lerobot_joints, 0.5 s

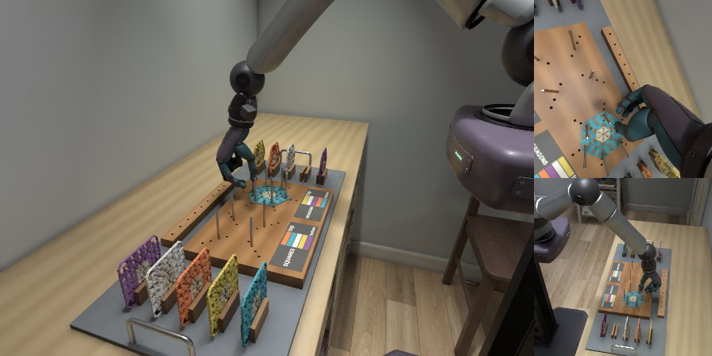R joints 22 57 20 88 -22 30 -21, 558 -56 85, -40 -23 -89, 79 41 -46, 14, tips 15 32 124, 24 62 125, 6 61 125, -10 40 66, -22 40 58. Torso joints 805. Base. Camera 277 588 421, 30 -85 -43, -94 -34 0
{"j1.pos": 21.7, "j2.pos": 57.0, "j3.pos": 19.8, "j4.pos": 87.6, "j5.pos": -22.3, "j6.pos": 30.2, "j7.pos": -21.0, "grip.pos": 15, "thumb_x.pos": 15.0, "thumb_y.pos": 32.0, "thumb_z.pos": 123.9, "index_x.pos": 23.7, "index_y.pos": 61.6, "index_z.pos": 125.2, "middle_x.pos": 6.1, "middle_y.pos": 61.2, "middle_z.pos": 125.3, "ring_x.pos": -9.8, "ring_y.pos": 40.4, "ring_z.pos": 65.8, "little_x.pos": -21.8, "little_y.pos": 39.8, "little_z.pos": 58.3, "t1.pos": 805.1, "forward.pos": 0.0, "left.pos": 0.0, "turn_left.pos": 0.0}

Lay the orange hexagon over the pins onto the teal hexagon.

{"j1.pos": 39.8, "j2.pos": 48.4, "j3.pos": 26.3, "j4.pos": 101.2, "j5.pos": -18.8, "j6.pos": 8.7, "j7.pos": -23.4, "grip.pos": 15, "thumb_x.pos": 15.0, "thumb_y.pos": 31.8, "thumb_z.pos": 123.9, "index_x.pos": 23.7, "index_y.pos": 61.1, "index_z.pos": 125.1, "middle_x.pos": 6.0, "middle_y.pos": 61.9, "middle_z.pos": 124.6, "ring_x.pos": -9.8, "ring_y.pos": 40.5, "ring_z.pos": 65.5, "little_x.pos": -21.2, "little_y.pos": 38.7, "little_z.pos": 59.8, "t1.pos": 805.1, "forward.pos": -0.1, "left.pos": 0.1, "turn_left.pos": 0.0}
